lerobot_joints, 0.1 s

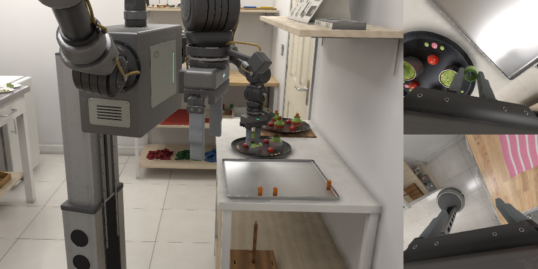R joints -9 131 13 111 -75 38 124, 386 -507 1302, 0 0 -100, 0 -100 0, 110. L joints 88 84 -116 111 -64 -9 71, 329 544 950, 0 -1 -100, -70 -71 0, 31. Torso joints 872. Base. Camera 541 -1146 1521, -24 92 -30, 97 25 2
{"right_j1.pos": -9.0, "right_j2.pos": 130.8, "right_j3.pos": 13.2, "right_j4.pos": 110.6, "right_j5.pos": -74.6, "right_j6.pos": 37.7, "right_j7.pos": 124.1, "right_grip.pos": 100, "left_j1.pos": 88.4, "left_j2.pos": 83.5, "left_j3.pos": -116.2, "left_j4.pos": 110.8, "left_j5.pos": -63.8, "left_j6.pos": -9.4, "left_j7.pos": 70.6, "left_grip.pos": 28, "t1.pos": 871.5, "forward.pos": 0.0, "left.pos": 0.0, "turn_left.pos": 0.0}

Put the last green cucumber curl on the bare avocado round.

{"right_j1.pos": -9.1, "right_j2.pos": 130.8, "right_j3.pos": 13.2, "right_j4.pos": 110.5, "right_j5.pos": -74.6, "right_j6.pos": 37.6, "right_j7.pos": 124.0, "right_grip.pos": 100, "left_j1.pos": 88.6, "left_j2.pos": 85.3, "left_j3.pos": -114.7, "left_j4.pos": 102.9, "left_j5.pos": -64.4, "left_j6.pos": -5.8, "left_j7.pos": 61.7, "left_grip.pos": 28, "t1.pos": 871.5, "forward.pos": 0.0, "left.pos": 0.0, "turn_left.pos": 0.0}
